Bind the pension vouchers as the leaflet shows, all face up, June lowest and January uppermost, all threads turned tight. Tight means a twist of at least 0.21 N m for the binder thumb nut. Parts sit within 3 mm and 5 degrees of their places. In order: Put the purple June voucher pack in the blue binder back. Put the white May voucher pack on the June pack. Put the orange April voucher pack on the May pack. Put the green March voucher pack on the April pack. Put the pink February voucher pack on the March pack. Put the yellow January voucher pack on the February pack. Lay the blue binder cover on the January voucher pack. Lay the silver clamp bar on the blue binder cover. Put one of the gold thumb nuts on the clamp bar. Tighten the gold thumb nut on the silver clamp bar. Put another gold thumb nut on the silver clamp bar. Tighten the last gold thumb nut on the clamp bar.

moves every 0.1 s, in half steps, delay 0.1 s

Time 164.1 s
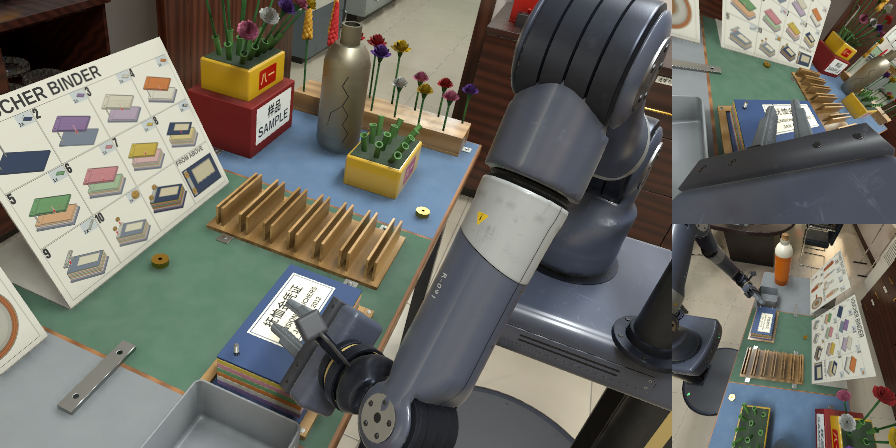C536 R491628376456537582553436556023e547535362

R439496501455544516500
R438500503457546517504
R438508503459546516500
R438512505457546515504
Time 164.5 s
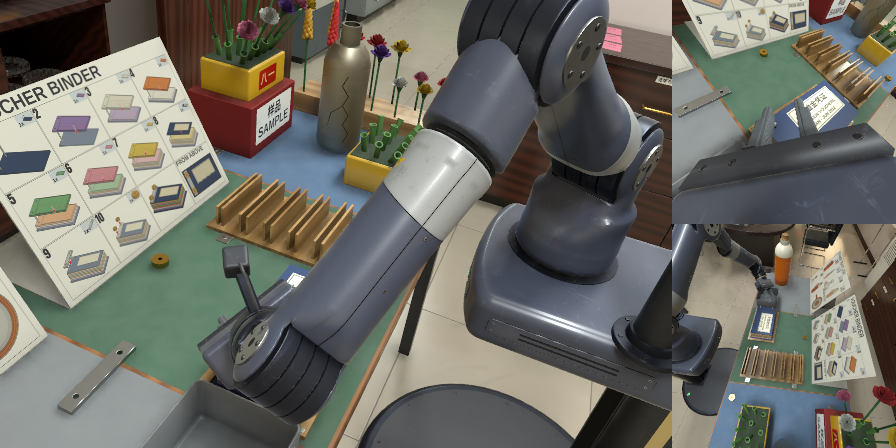C536 R477628376479560577579463549032e538536371

R439516506457546515500
R441520507459546516504
R441522507459546516500
R442522505458546513504
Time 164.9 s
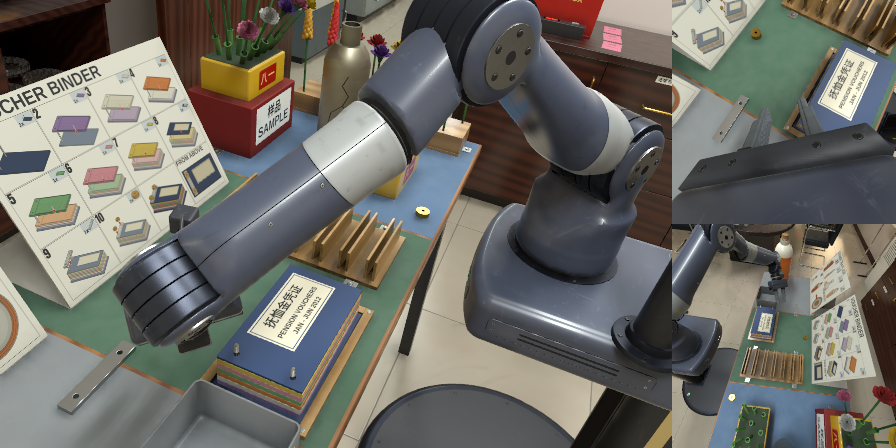C536 R463633377496580559596486526040e528541379

R440522504456546513500
R440522504457546515500
R441520502457548515500
R442518500458546513500
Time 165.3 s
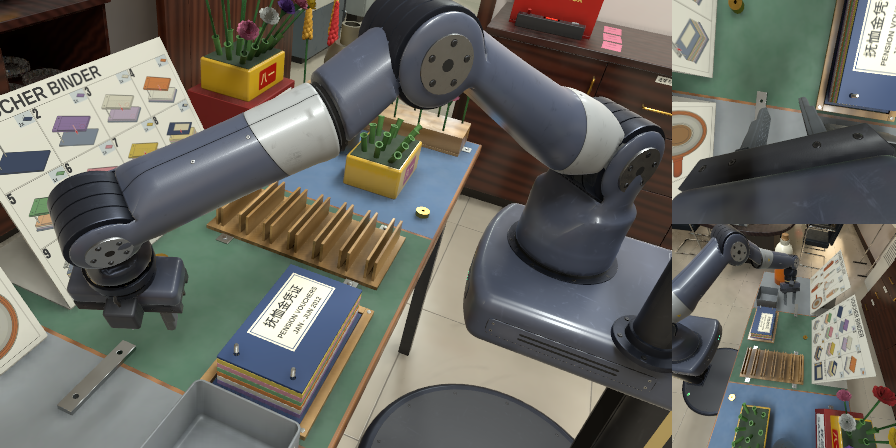C536 R450638377503595530600499491044e520547389

R445518502463542511500
R452516502466538510500
R462520502473530508500
R473520502481522505500
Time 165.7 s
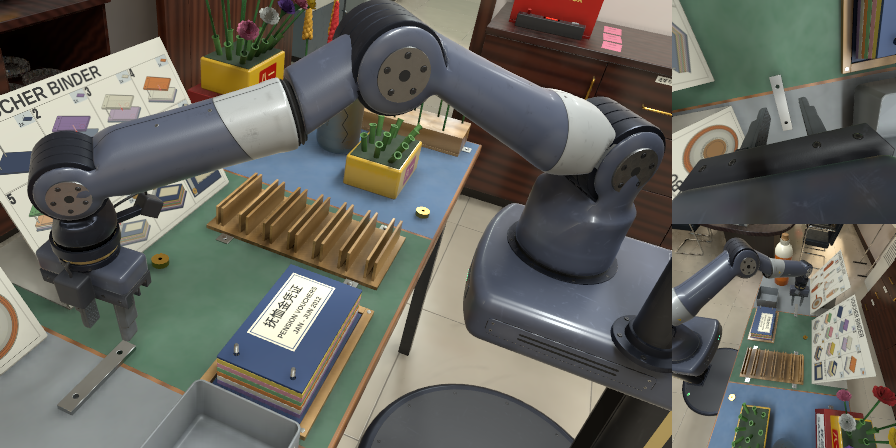C536 R439642378501600504593501463044e515553397

R487514501490512503500
hold
hold
hold
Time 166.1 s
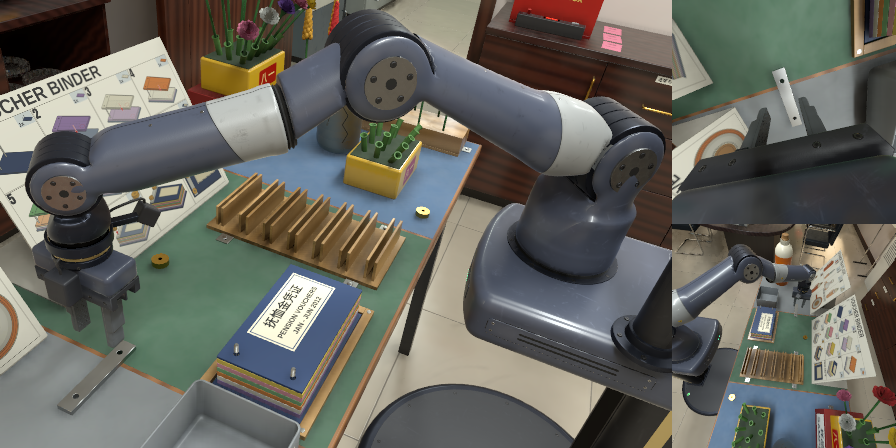C536 R437644378500600500591500458044e514556398

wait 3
R504498500
R505496498
hold
hold
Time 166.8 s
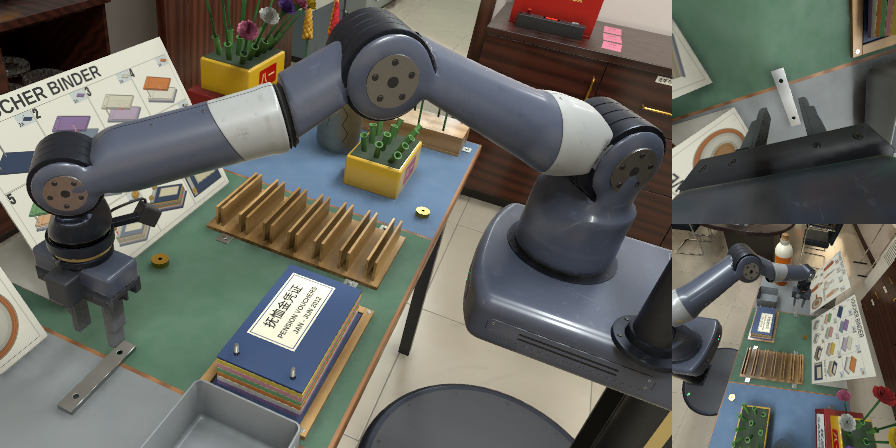C536 R437644378500600500591500458044e514555398

R502502501500500500496
R500514494500498500500
R499530487500496500494
R499538482
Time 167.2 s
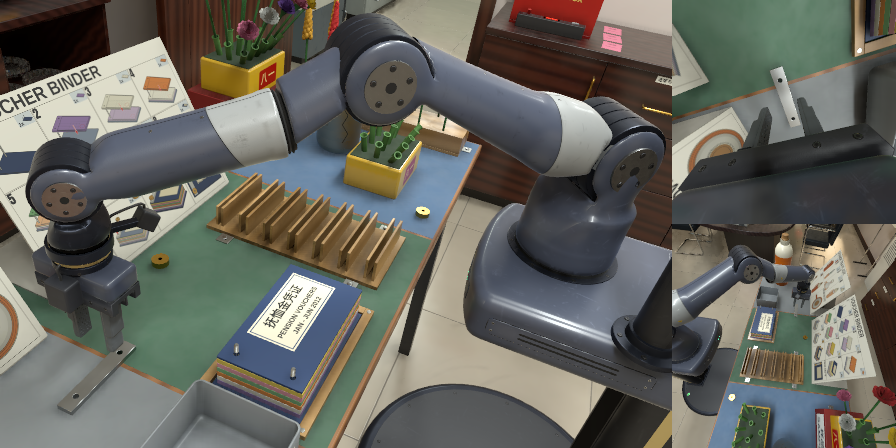C536 R436647376500600500591500460035e513558397

R498542484499498502500
R498538488499498502500
R500534496
R501528498
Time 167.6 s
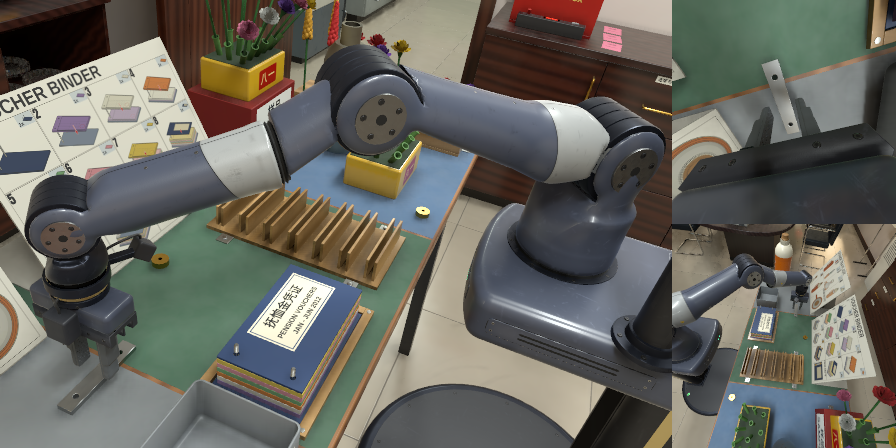C536 R436656373500600500592500461035e512566395

R502518501
R502508501
hold
hold
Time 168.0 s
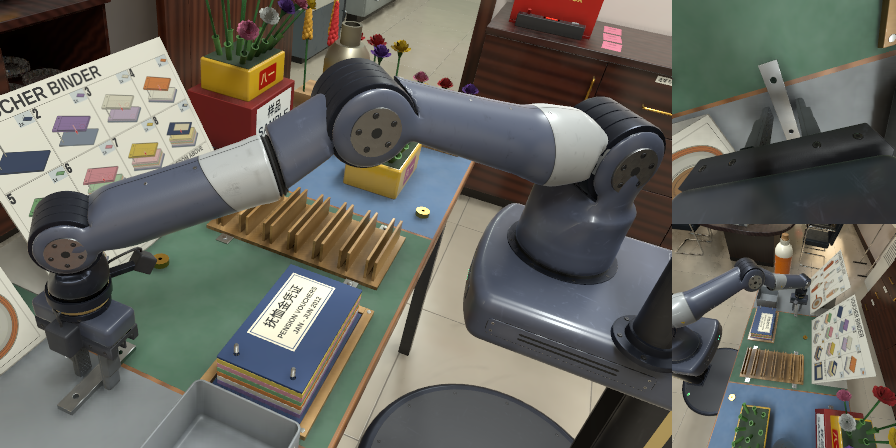C536 R436659373500600500592500461035e511568395

R504498501500500500465
hold
hold
hold
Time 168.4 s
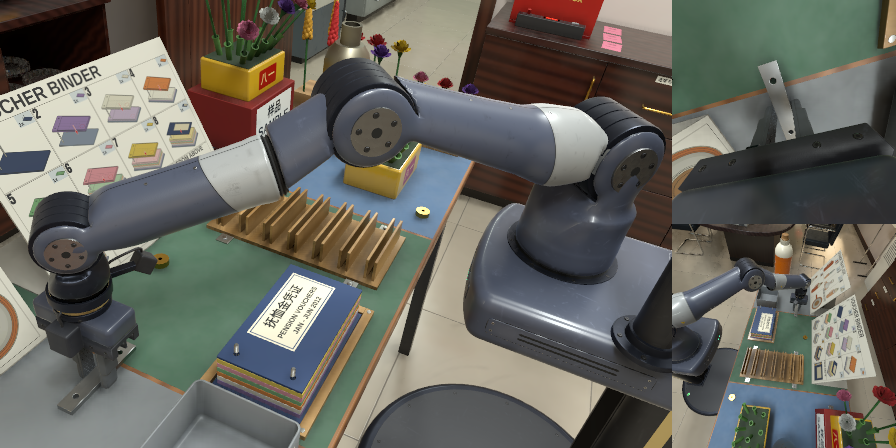C536 R436659373500600500592500461022e511568395

hold
hold
R502492501
R507474503500504500500
R517454507501512498500
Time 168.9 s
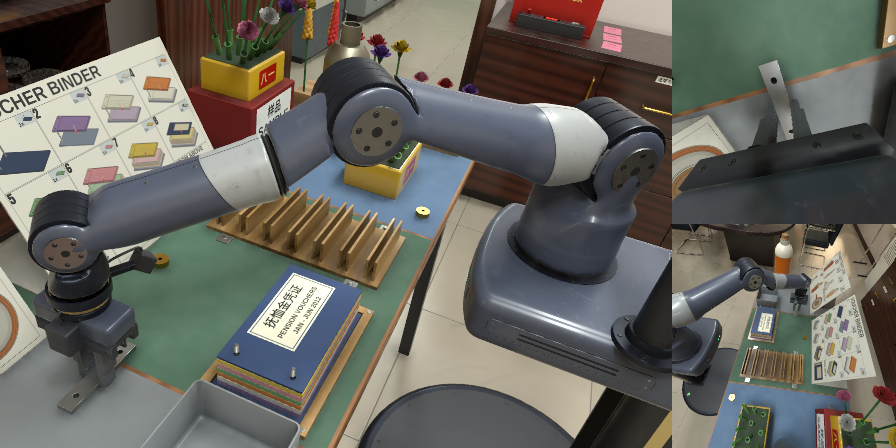C536 R436657373500600500591500460021e512566395

R536448512502530494500
R554452515504546491500
R568452514505554493500
R574452510506558496500
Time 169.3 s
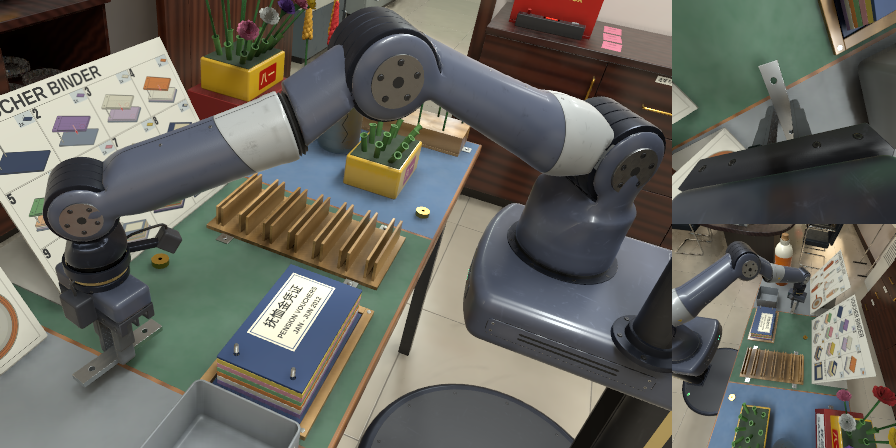C536 R446647376505600502575498434021e516549397

R579452506507558499500
R583452503506558502500
R588454501505558504500
R588460501504558506500
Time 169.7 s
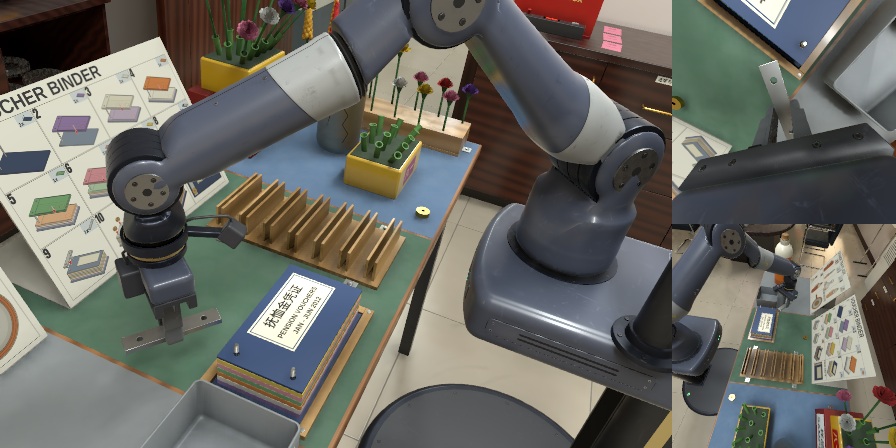C536 R464637377504600503538502408021e528529397

R588468501502558505500
R587474503500558504500
R587484505498558506500
R581492507499556504500
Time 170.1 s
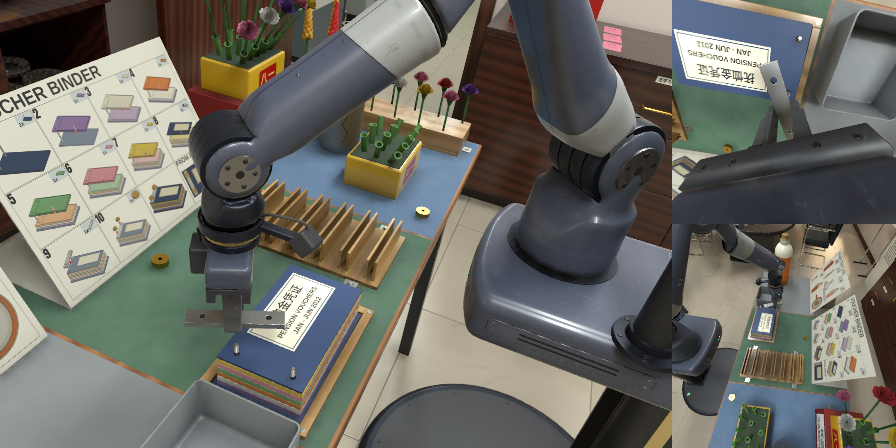C536 R483632377501600503495503400021e541515398

R570496509497548501500
R557502508497540501500
R542510508497532501500
R527514507498520499500
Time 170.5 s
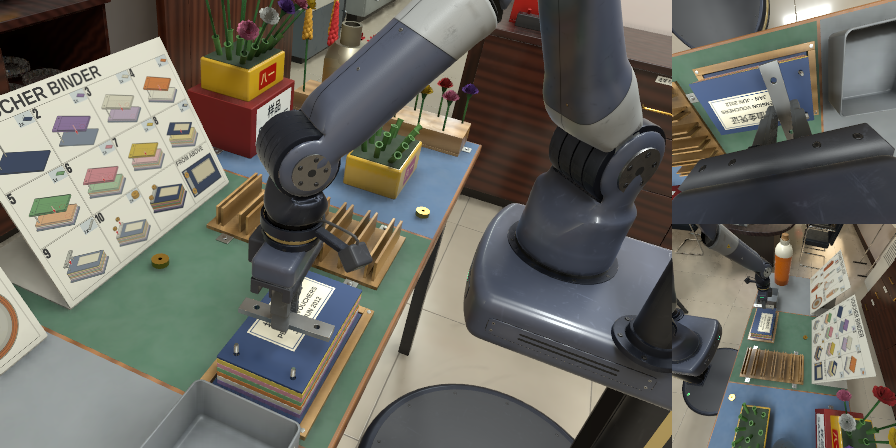C536 R496633378500600501463500407021e548510400

R516508504498510499500
hold
hold
hold
hold
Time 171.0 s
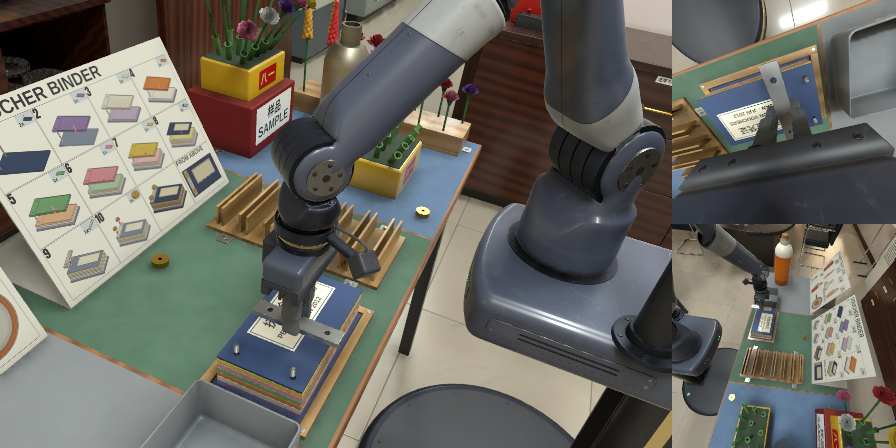C536 R498634379500600500459500409021e548510400

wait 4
R499500502
hold
hold
hold
R486504488
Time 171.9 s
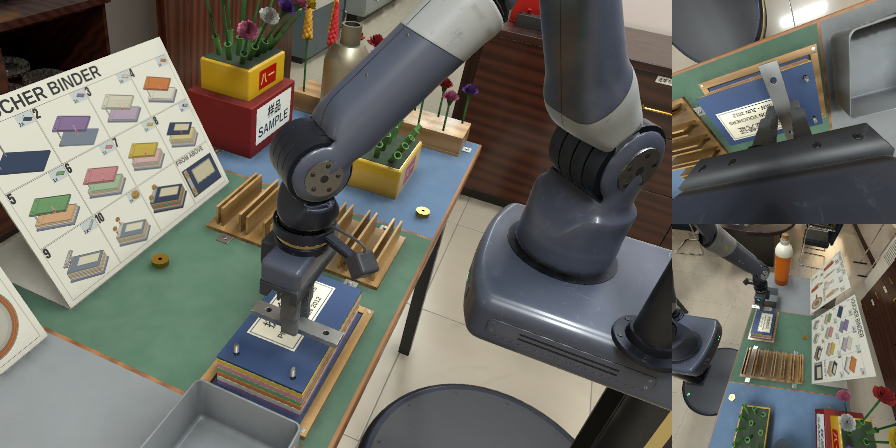C536 R497634379500600500459500409021e548510400

R469510475
R463516470
R467516474499498502500
R477516482
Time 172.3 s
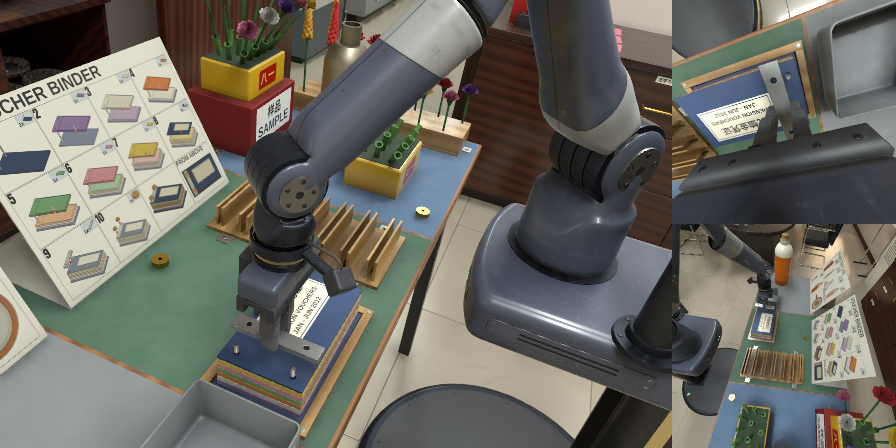C536 R490637373500600500460500408021e542515396

R487516490
hold
R500502500
hold
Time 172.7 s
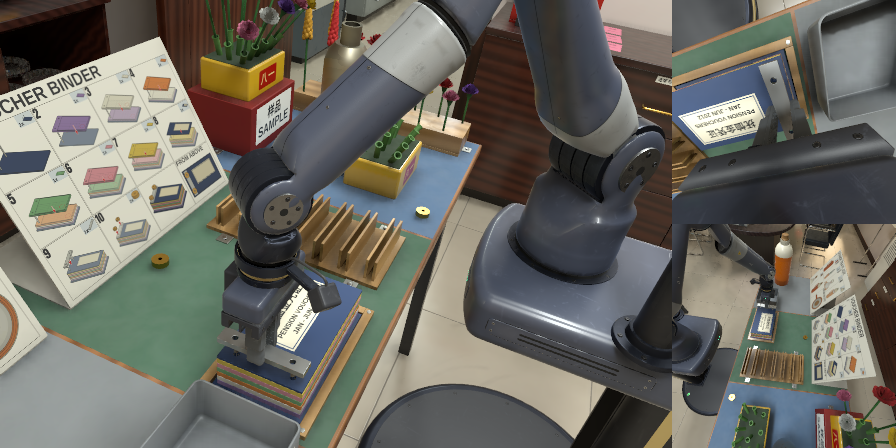C536 R488640371499600500460499408021e540518395

hold
R502500501
R502502501501500503500
R502504501
R500504500
R499504502500500500500
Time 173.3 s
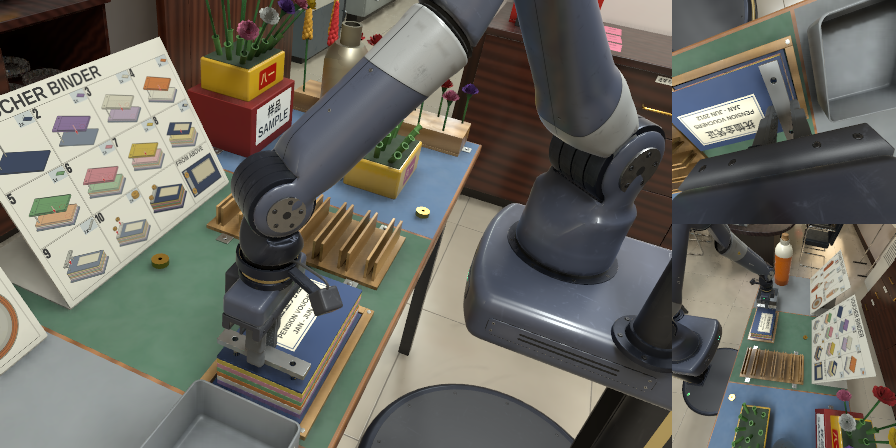C536 R488640371499600500460500408021e540518394

hold
R501500503
hold
R502500501
R500500500
hold
